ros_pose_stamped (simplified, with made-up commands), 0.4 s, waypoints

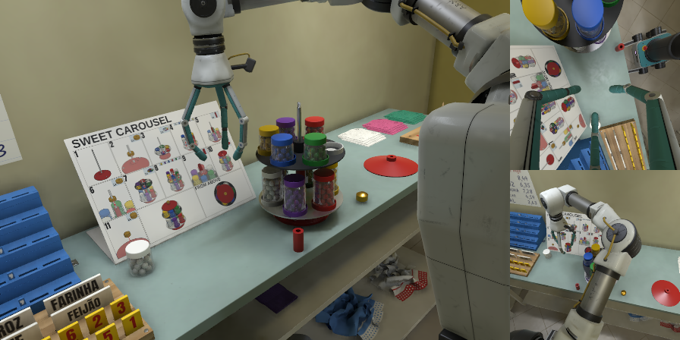R 563 -5 233, -1 0 -100, -67 74 0, 65, tips 0 -39 200, 34 20 199, -34 19 199. Base. Camera -68 427 527, 70 -58 -41, -66 -75 -6
pose: {position: {x: 0.5629, y: -0.0046, z: 0.2331}, orientation: {x: 0.360, y: -0.933, z: 0.001, w: 0.004}}
gripper: {position: 0.0654}
thumb: {thumb_x: 0.0000, thumb_y: -0.0391, thumb_z: 0.1996}
index: {index_x: 0.0338, index_y: 0.0198, index_z: 0.1993}
middle: {middle_x: -0.0338, middle_y: 0.0194, middle_z: 0.1992}
base: {forward: 0.0000, left: 0.0000, turn_left: 0.000}

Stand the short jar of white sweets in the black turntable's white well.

pose: {position: {x: 0.5950, y: 0.1073, z: 0.2060}, orientation: {x: 0.360, y: -0.933, z: -0.001, w: 0.000}}
gripper: {position: 0.0652}
thumb: {thumb_x: 0.0000, thumb_y: -0.0391, thumb_z: 0.1997}
index: {index_x: 0.0335, index_y: 0.0196, index_z: 0.1994}
middle: {middle_x: -0.0336, middle_y: 0.0191, middle_z: 0.1993}
base: {forward: 0.0001, left: 0.0002, turn_left: 0.000}
